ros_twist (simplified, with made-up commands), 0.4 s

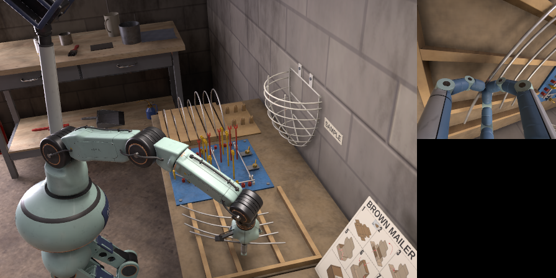R 521 -356 848, 6 36 -93, 32 88 36, 2, tips 0 -12 132, 6 5 133, -6 5 132. Base. Camera 272 -1316 1871, 14 84 -53, 98 -20 -7

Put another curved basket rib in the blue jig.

twist: {linear: {x: 0.003, y: -0.025, z: 0.009}, angular: {x: -1.08, y: 0.39, z: 0.04}}
gripper: {position: 0.000}
thumb: {thumb_x: 0.000, thumb_y: 0.004, thumb_z: -0.003}
index: {index_x: -0.008, index_y: -0.005, index_z: -0.008}
middle: {middle_x: 0.007, middle_y: -0.004, middle_z: -0.006}
cmd_vel: {linear: {x: 0.000, y: 0.000}, angular: {z: 0.000}}
